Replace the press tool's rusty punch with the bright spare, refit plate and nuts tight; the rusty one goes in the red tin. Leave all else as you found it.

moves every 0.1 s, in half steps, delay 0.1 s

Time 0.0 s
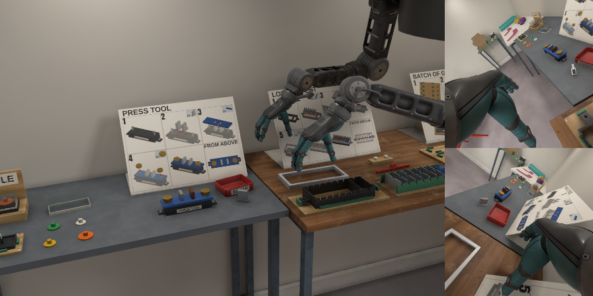C522 R546653657500600499405500469096t515488623i521606624m504606625r487607622e646603712 L560633552500600500595500530096t515512623i521394624m504394625r487393622e671603546

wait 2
Ri501500500r500489501
Ri502500500m501500500r500458494
Rm502500500r502437467
Rm502500500r503449447
Ri501500500r502477457
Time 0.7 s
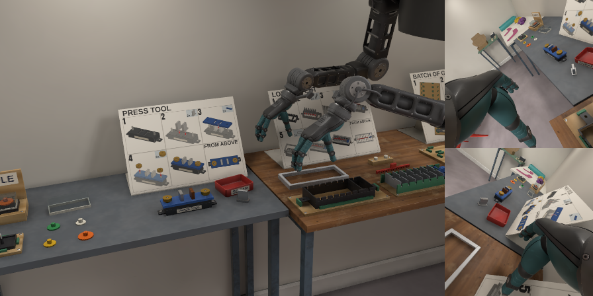C522 R546653657500600499405500469096t515488623i523605624m505606625r488551603e646603712 L560633552500600500595500530096t515512623i521394624m504394625r487393622e671603546

Rr501496479
Rr500499493
Rr500500495
hold
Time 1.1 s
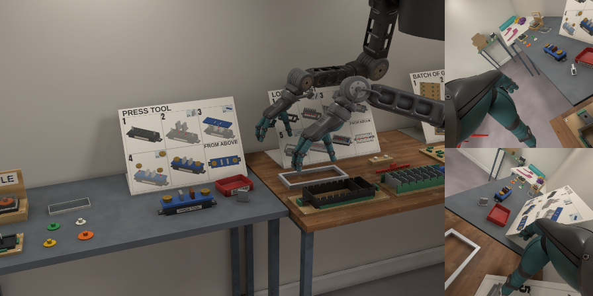C522 R546653657500600499405500469096t515488623i524605624m506606625r490539569e646603712 L560633552500600500595500530096t515512623i521394624m504394625r487393622e671603546

Rr500501498 Li501500500r500511501
Li502500500m501500500r500542494
Li502500500m502500500r502563467
Lr503551448
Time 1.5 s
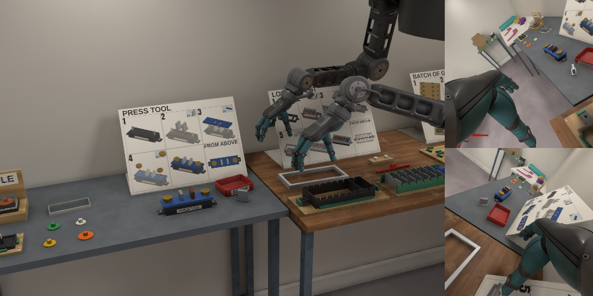C522 R546653657500600499405500469096t515488623i524605624m506606625r490540566e646603712 L560633552500600500595500530096t515512623i522395624m504394625r487422620e671603546

Lr503524456
Lr501504478
Lr500501493
Rt500501500i500499500m500499500 Lt500499500i501501500m500501500r500499495
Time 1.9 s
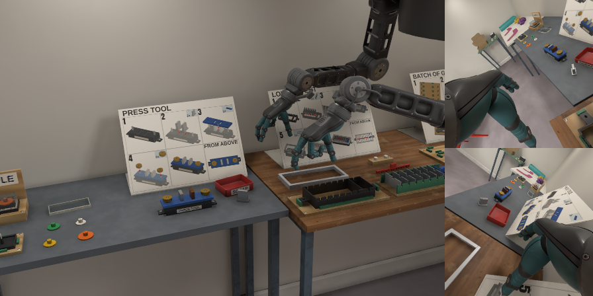C522 R546653657500600499405500469096t515488623i524605624m506606625r490540566e646603712 L560633552500600500595500530096t515512623i523394624m506394625r490460570e671603546

R510500498t500512501i500485501m500488500 L509502505t500488501i501515501m500512500r500499497
R526500496i500485501 L522504513i500515501
R557502489500504500500t500514501i500487500m500488500 L549512528500512500500t500486501i500513500m500512500
R589502484500510500500t500511500i500489500m500488500 L576518544500530500500t500488500i500512500m500512500
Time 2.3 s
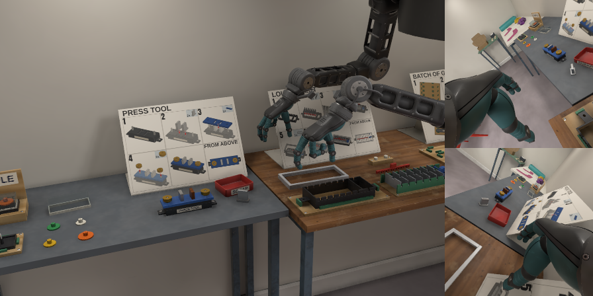C522 R548652657500600499405500469083t515497624i524593626m506597625r490540566e648602712 L561633553500600500595500530083t515503624i524407625m506403625r490460566e673603547

R612504478500520500500t500512500i500488500m500488500e603490483 L598522553500556500500t500487500i500512500m500512500
R622504478502528500500t500513500i500489500m500488500e604482491 L607522558500578500500t500487500i500511500m500512500
R624502476502534500500t500505500i500495500m500494500e587472510 L607522560500594498500t500495500i500505500m500506500
R624500476500536500500t500503500i500497500m500495500e576468518 L608522564500600498500t500497500i500503500m500505500
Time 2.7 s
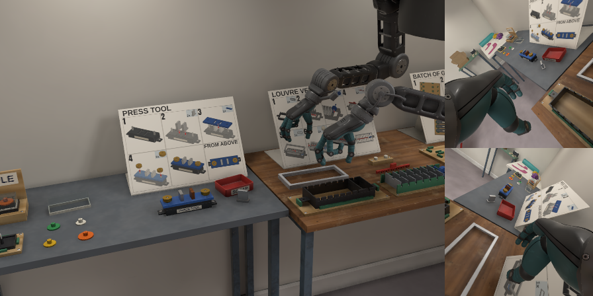C522 R572653653500600500401500485051t515513624i524578625m506581625r490540566e671599711 L583637565500600500599500486051t515486624i524422625m506419625r490460566e694598533

R624500476500534502500t500503500m500496500e569468513 L608522564502602500500t500497500m500504500
R624502476500534500500e566468506 L610524563502602500500t500494499i500504499m500503499r500500499
R624502476500528500500t500506499i500496499m500497499e561466504 L607524562502602498500t501479496i499511498m500510497r500500497
R622502476500520500500t501516497i499491499m500492498r500500497e551464514 L607524562502602498500t500493499i500503500m500504499r500500499
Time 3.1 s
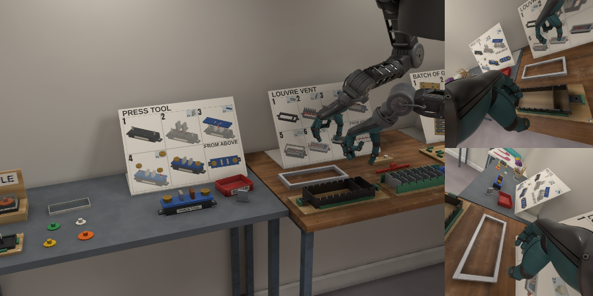C522 R598653648500600499400500510045t515516624i524576625m506577625r490540566e685592713 L605642578500600499564500424042t515481624i524426625m506424625r490460566e698586516

R624502478500510500500t500500501i500501500m501500500r501500500e540464522 L607524562502602498500t500505501i500496501m500499501r500500501
R624502478502504500500t500496501m500502501r500500501e542462520 L607522562502602498500
R624502478m500504501e548458510 L608522564502602498500
R624502476500500500500e549458504 L608522564502602498500
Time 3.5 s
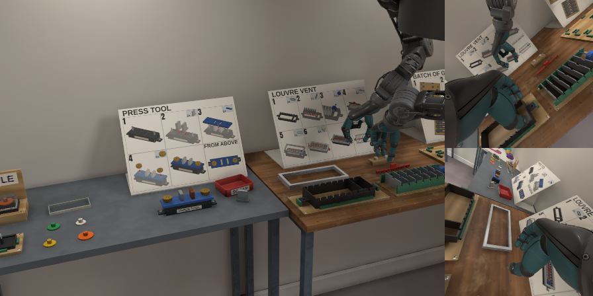C522 R624653643500600500401500517041t515519625i524575625m506576625r490540566e695583717 L628647591500600500497500400042t515481624i524424625m506425625r490460566e692585514

R614504479e541462503 L608524564500602500500
R596502482e523476504 L605524562500602500500
R565500487e502492510 L594520554500602498500
R534502495e490504512 L574516543500602498500
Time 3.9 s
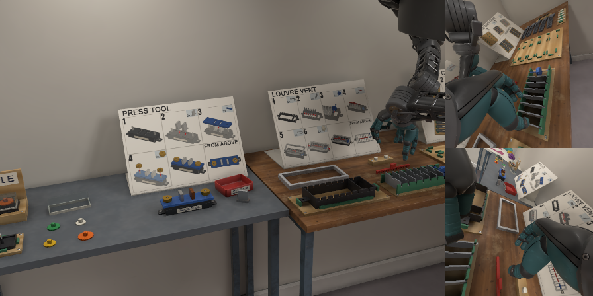C522 R645653640500600500401500517043t515518625i524576625m506576625r490540566e700578717 L648651603499600500439500421043t515483624i524424625m506424625r490460566e687590519

R510502498e489506508 L543510529500602500500
Re494504503 L518506513498602500500
L503502504498600500500e399506549
R500500500 L498500502498596500500e373484539
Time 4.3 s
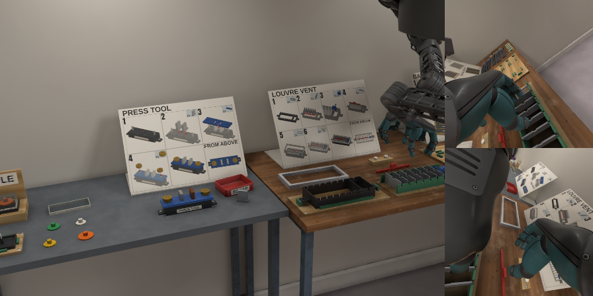C522 R649654639500600500401500517043t515518625i524576625m506576625r490540566e699579719 L659653609500600501402500482043t515483624i524424625m506424625r490460566e673596530

L496500501498578500500e376472532
L495500497498554498500e409472525
L500500498500528498500e450482516
L500500500500510498500
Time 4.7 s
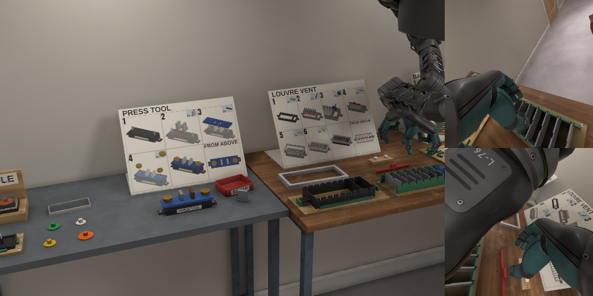C522 R649653639500600500401500517043t515518625i524576625m506576625r490540566e699579719 L659653609500600500408500540043t515483624i524424625m506424625r490460566e648591537

L500500500
L498500500500500500500
hold
L500500500 B501500499
B503500495
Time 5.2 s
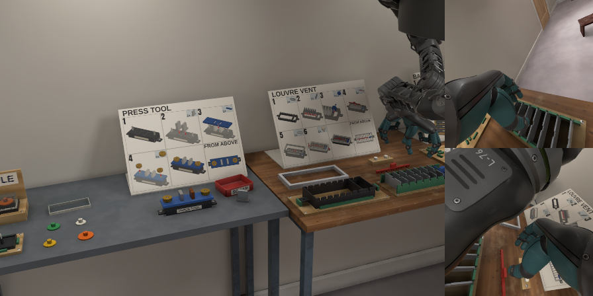C522 R649654639500600500401500517043t515518625i524576625m506576625r490540566e699579719 L659653609500600500409500542043t515483624i524424625m506424625r490460566e647591537

B507500490
B512500485
B516500480
B519501475
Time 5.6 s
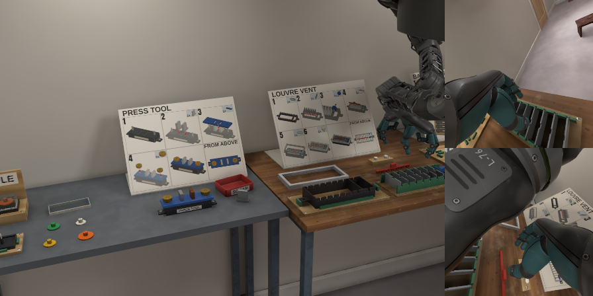C522 R647654639500600500402500520043t515518625i524576625m506576625r490540566e698579717 L655653609500600500410500545043t515483624i524424625m506424625r490460566e639591537

B523501470
B528501465
B532503461
B536504456
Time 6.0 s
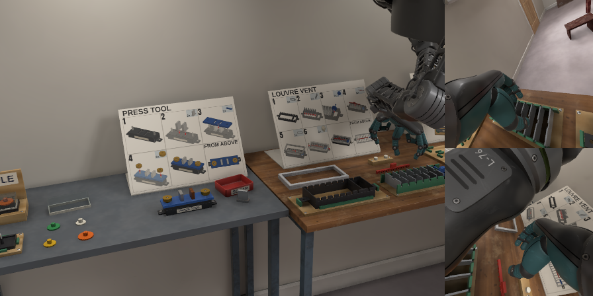C522 R638654638500600500404500529043t515518625i524576625m506576625r490540566e696579710 L643653608500600500415500553043t515483624i524424625m506424625r490460566e620591537

B540505452
B544508448
B548511445
B552513442
